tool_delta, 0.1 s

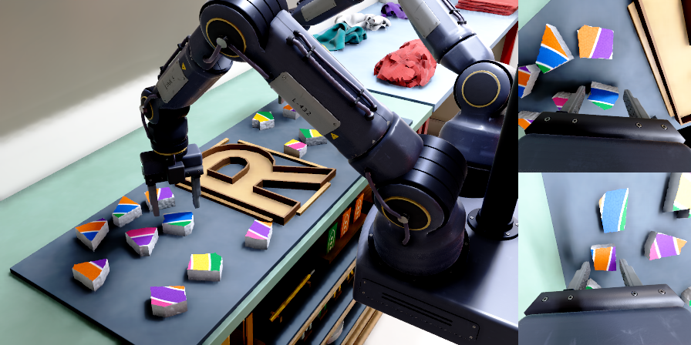R 88 618 1387, 0 100 0, 88 0 -47, 55. L -170 618 883, 0 100 0, 94 0 34, 71. Base. Camera 675, 0 52 85, 100 1 0

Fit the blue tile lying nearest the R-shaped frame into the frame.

R500500500 L500500504 B500500500
